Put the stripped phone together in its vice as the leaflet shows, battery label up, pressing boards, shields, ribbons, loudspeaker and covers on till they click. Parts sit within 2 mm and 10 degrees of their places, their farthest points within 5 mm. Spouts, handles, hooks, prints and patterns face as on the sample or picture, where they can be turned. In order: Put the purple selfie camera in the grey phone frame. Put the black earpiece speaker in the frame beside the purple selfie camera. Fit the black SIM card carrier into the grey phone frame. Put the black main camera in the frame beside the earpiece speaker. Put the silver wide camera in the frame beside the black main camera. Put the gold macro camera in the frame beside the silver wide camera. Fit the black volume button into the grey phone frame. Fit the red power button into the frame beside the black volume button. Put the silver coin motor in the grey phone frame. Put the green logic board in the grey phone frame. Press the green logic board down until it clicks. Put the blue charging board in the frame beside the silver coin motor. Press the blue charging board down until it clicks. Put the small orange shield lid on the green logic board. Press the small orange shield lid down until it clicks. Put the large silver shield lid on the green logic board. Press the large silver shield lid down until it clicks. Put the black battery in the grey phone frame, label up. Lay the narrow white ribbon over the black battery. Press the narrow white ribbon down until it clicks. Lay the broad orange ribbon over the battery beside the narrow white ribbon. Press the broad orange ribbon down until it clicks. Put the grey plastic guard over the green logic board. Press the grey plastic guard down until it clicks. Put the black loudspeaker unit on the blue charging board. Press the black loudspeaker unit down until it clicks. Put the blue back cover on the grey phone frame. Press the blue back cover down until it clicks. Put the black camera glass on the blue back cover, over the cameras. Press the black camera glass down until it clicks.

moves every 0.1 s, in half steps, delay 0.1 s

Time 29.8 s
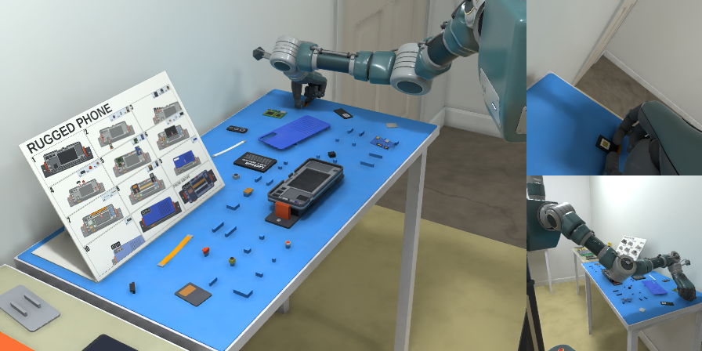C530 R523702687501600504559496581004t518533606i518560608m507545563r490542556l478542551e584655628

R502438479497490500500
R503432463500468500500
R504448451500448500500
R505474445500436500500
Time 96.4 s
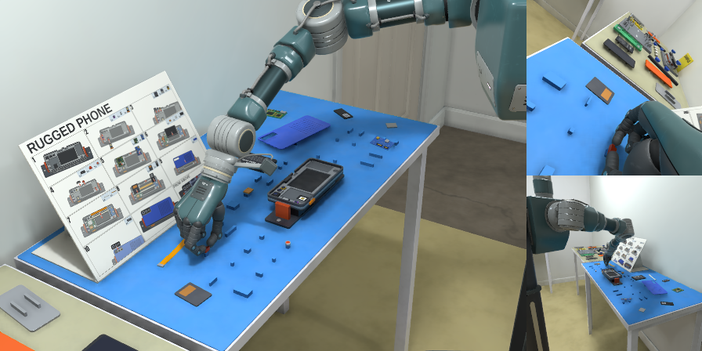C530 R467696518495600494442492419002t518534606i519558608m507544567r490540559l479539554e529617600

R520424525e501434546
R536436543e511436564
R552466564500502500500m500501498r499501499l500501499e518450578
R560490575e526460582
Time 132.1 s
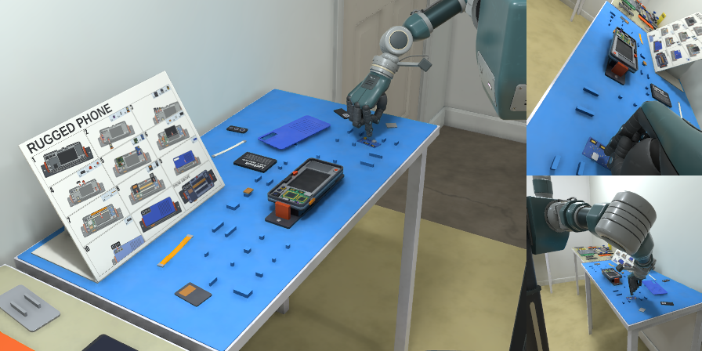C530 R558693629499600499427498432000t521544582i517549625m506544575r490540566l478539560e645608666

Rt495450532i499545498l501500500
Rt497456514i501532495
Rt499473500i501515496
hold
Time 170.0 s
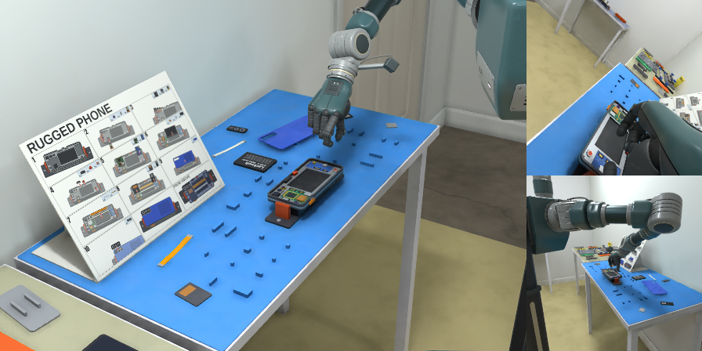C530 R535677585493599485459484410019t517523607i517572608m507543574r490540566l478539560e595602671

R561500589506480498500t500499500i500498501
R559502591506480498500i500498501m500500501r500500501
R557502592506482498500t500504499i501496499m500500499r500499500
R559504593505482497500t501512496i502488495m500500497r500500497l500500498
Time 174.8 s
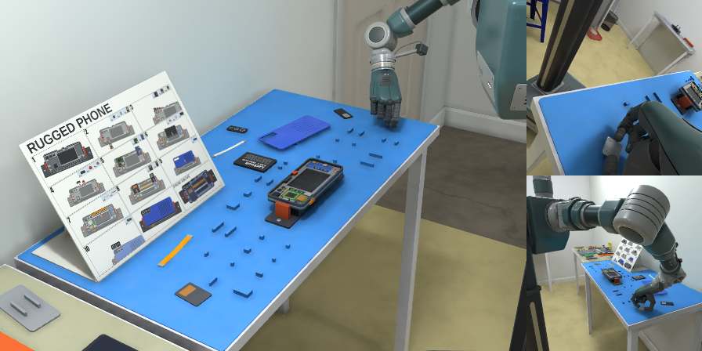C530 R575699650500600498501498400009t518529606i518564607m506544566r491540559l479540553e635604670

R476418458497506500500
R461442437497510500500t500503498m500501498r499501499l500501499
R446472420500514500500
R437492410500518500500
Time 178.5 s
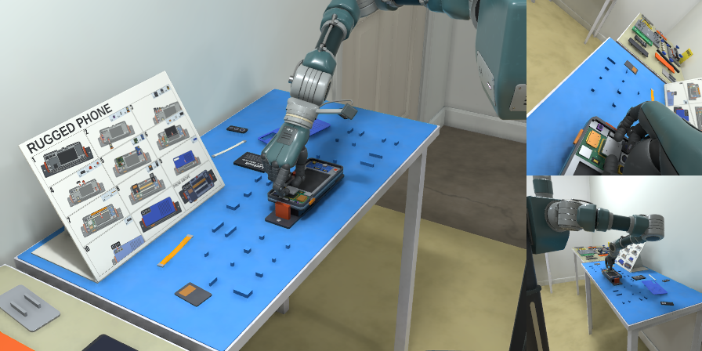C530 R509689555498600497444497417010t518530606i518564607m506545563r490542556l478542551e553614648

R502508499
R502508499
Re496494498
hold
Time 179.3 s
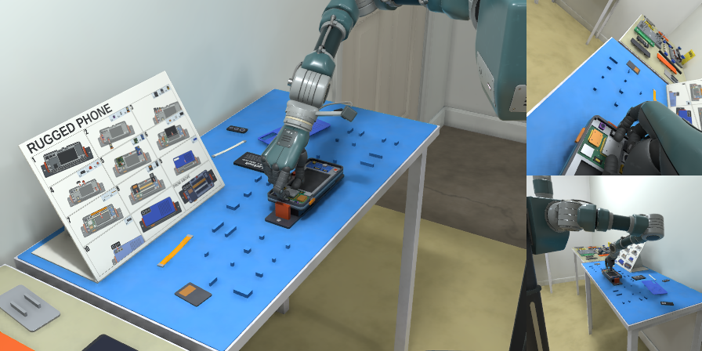C530 R509691555498600497445497417010t518530606i518564608m506545563r490542556l478542551e552613648

hold
R502500499500504500500
R502498499500506500500
R502500499
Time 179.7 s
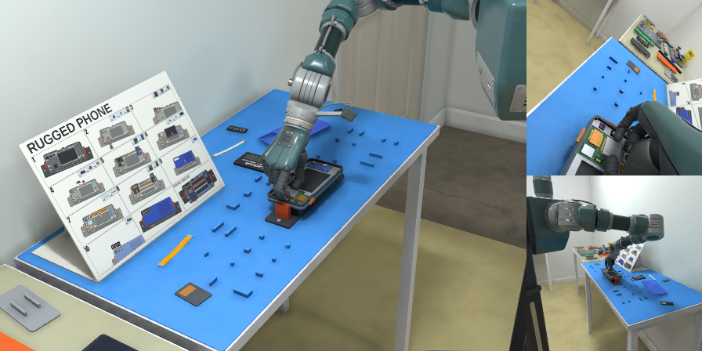C530 R509691555498600497444497417010t517530606i518564608m506545563r490543556l478542551e553614648

R500502497
R500504497
hold
hold
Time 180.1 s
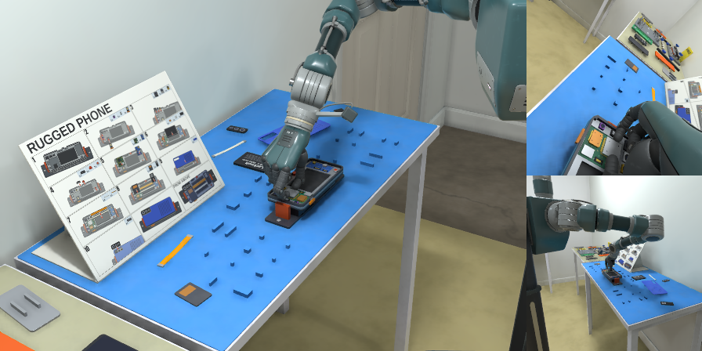C530 R509691555498600497443497418010t517530606i518564608m506545563r490543556l478542551e553614648

hold
Rt500502499
Rt500501499i500498499
Rt500499500i500501500
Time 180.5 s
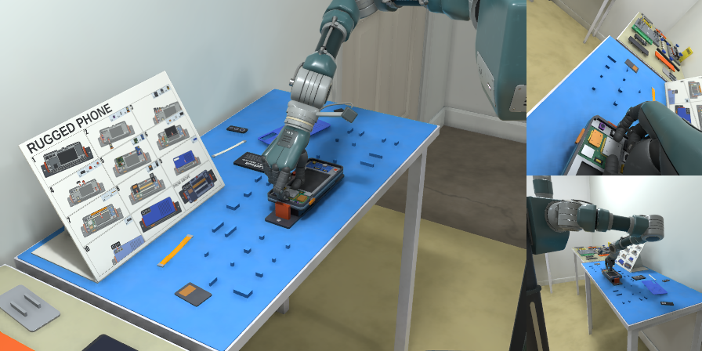C530 R509691555498600497443497418010t517530606i518564608m506545563r490543556l478542551e553614648

hold
Rt500498500i500502500
Rt500498500i500503500m500500501r500500501
hold
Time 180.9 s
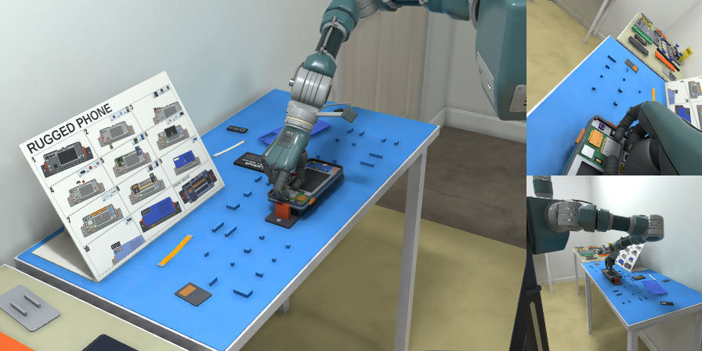C530 R509691555498600497443497418011t517529606i518565608m506545563r490543556l478542551e553614648

hold
Ri500501500
R503490498498500501500i500501500
R503476498497500502500
R504470502490500507500i499500500m500499503r500498502l500498502
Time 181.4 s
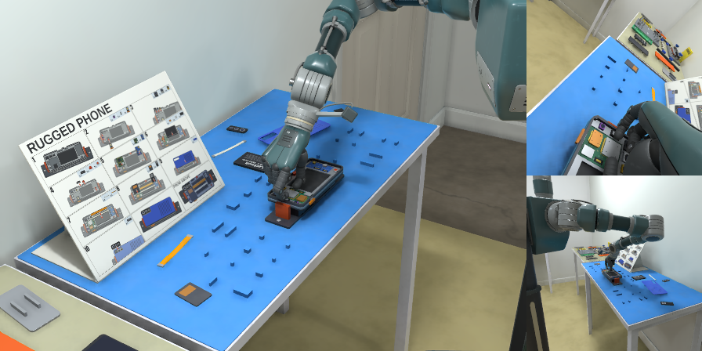C530 R509690555498600497443496418014t517527606i518567608m506545564r490543557l478542551e553614648

R506472505485500513500m500499507r500498504l500499503
R507480507480500514500m500499507l501498506
R508484504480500514500m500500506
R506494501487500509500m500500504r500501504l500500503
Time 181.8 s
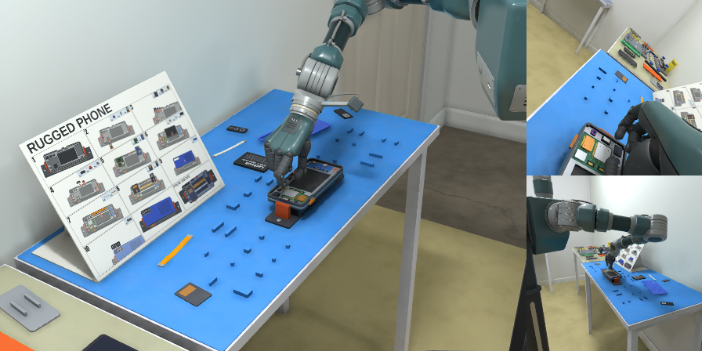C530 R509684556491599487443484419013t517527606i517567608m506544570r490541560l478540555e559614654

R503498500r500500504l500500502
Rr500500503l500500502
R502502499r500500502
hold
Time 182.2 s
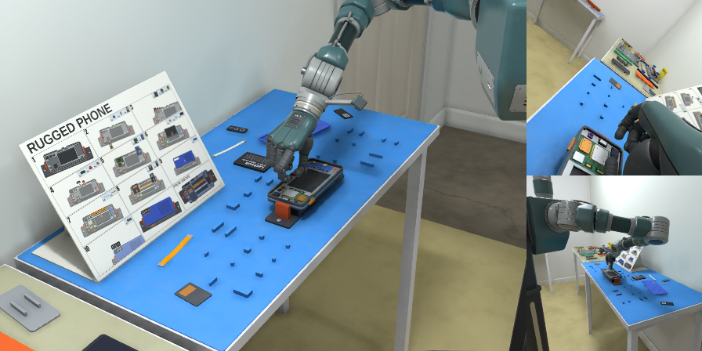C530 R510683556487597481444477420013t517527606i517567608m506544574r490541564l479539559e563616656

Rt508504502i499506503m500500504r500499501
Rt532519502i499524510m499505525r500498512l500500502
Rt545538492i501557501m497543550r497515542l498504525
Rt539552477i509560489m496596532r493563552l489533544
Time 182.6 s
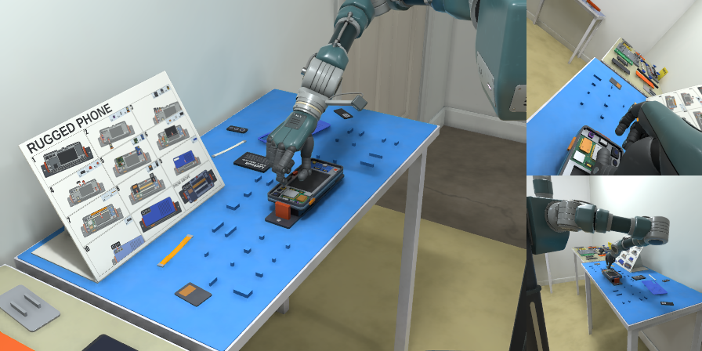C530 R510683556487597481444477420012t539538610i516585617m507545592r490538574l478539562e563616656

Rt513555467i508545480m496595504r492602517l486571530
Rt490542474i507518488m503558481r493580492l487575500
Rt490521485i503505495m503518487r499538482l489544485
Rt493505498i500494506m503504496r501510492
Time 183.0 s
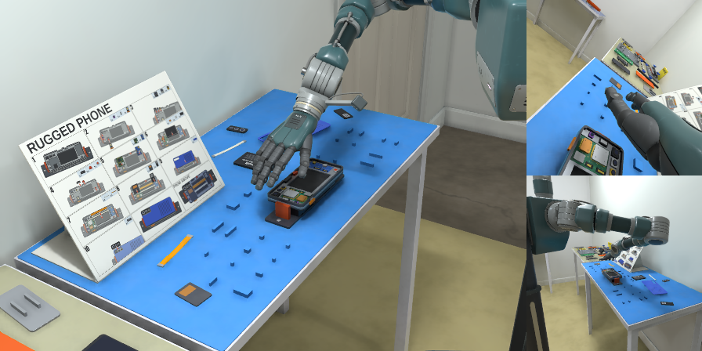C530 R510683556487597481444477420028t562600575i525640600m502645610r481636606l464612595e563616656

Rt497489508i493469522m500469516r502488508l497501499
Rt491475514i490437528m500418508r504438516l502474513
Rt481462510i495419515m502406474r507406487l511433504
Rt469456498i499444503m503436453r506423454l515427473
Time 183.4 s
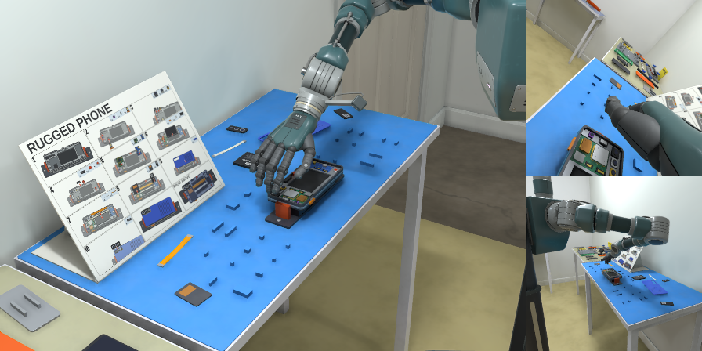C530 R510683556487597481444477420000t552585586i516594627m503584623r485596620l463601600e563616656

Rt475467493i500476497m502478465r505466451l510453458
Rt485481495i500493498l506488468
Ri499500500m500499494r500500492l503500488
Ri500498499m500500495r500500497
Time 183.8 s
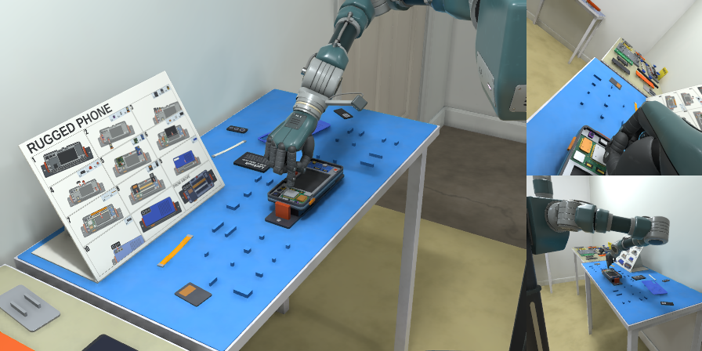C530 R510683556487597481444477420000t525546582i517550625m506543579r490540568l477538562e563616656

R500512497t498498499i500498500m500500496l501500499
R500524497
R502528499
R503522498t499500500
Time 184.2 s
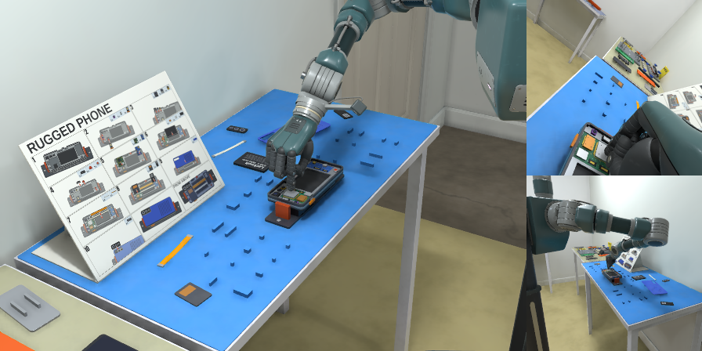C530 R510686556487597481444477420000t522544581i517547624m506543575r490540566l478539560e563618656

R503522498i500502501
R504530499
R504534499i500502501
R506538501
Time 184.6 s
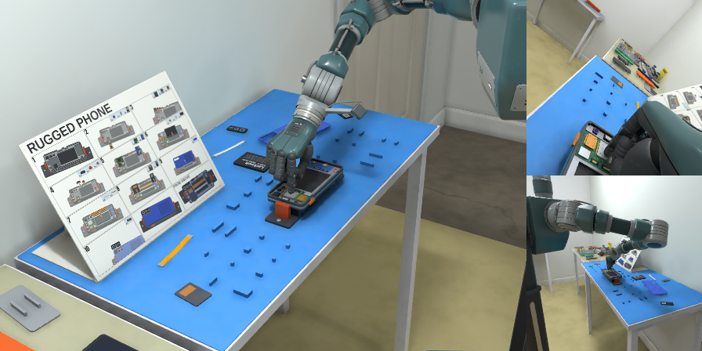C530 R509687556485597480445475420000t521544581i518545624m506543575r490540566l478539560e563619655

R506540501i499504501
hold
Ri499504501
Ri499503501
R506522501t500501500
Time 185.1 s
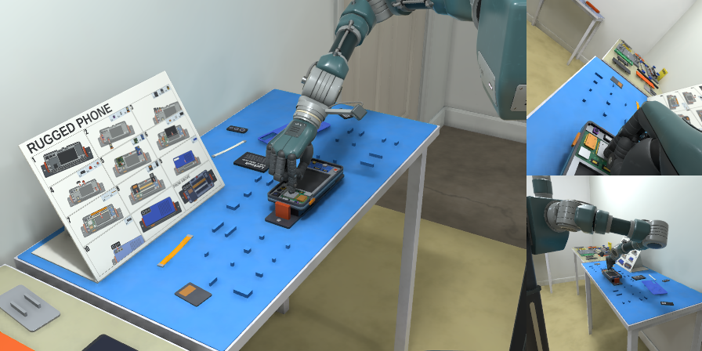C530 R509687556485597479445474421000t521543581i518544623m506543575r490540566l478539560e563620655

R506502501i499504502
R504486499i499504502
R503474498i499506502
R502476499i500502501
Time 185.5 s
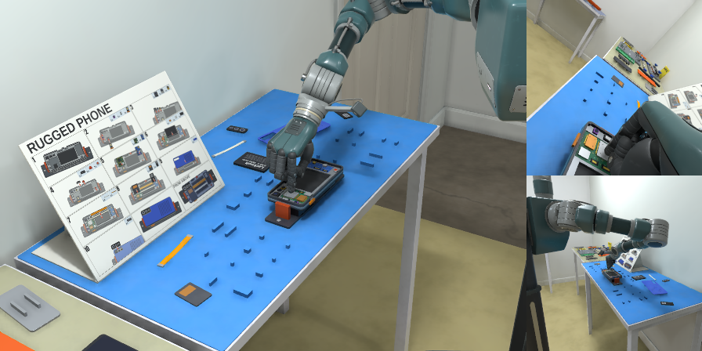C530 R510685556487597481444477420000t521544581i517548625m506543575r490540566l478539560e563619655

Ri500499500
hold
hold
Rt500500501i500502501
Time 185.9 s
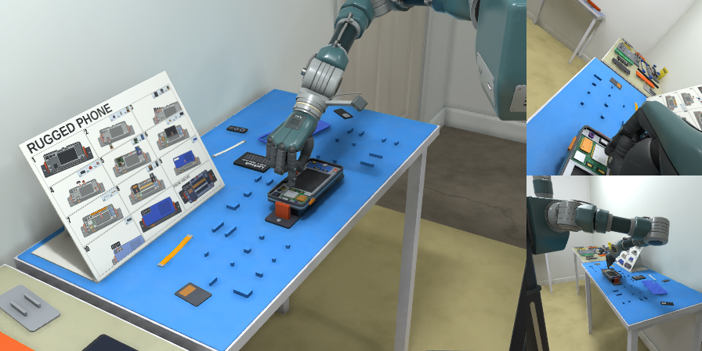C530 R510683556487597481444477420000t521544580i517547624m506543575r490540566l478539560e563617656

Rt499500512i499514504m500500508
Rt497486535i500528505m499508528
Rt495459541i503545501m499535545
Rt495449528i505538498m500557539l501500500
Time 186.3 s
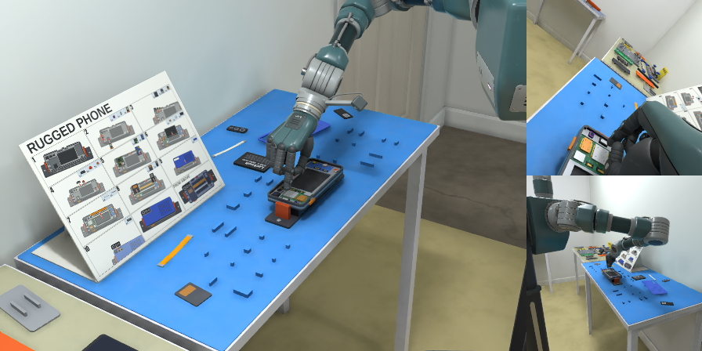C530 R510683556487597481444477420005t519538606i517569629m505546596r490540566l478539560e563617656

Rt497460508i506525496m501546520
Rt499480498i504515496m502527503
Rt500492498m501513499
Ri501507498
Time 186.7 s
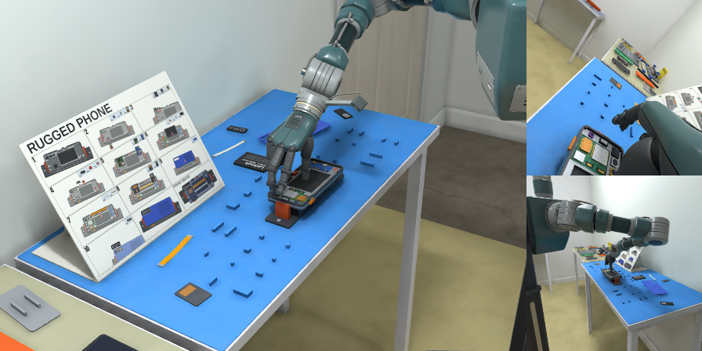C530 R510683556487597481444477420096t515490624i523600626m506601625r490540566l478539560e563617656

hold
R498496501500498500500t500503501i501497500m500494500
R495478513503490500500t500509501i500490500m500488500e488442501
R493466525504482499500t500511501i500488500m500487500e487412502
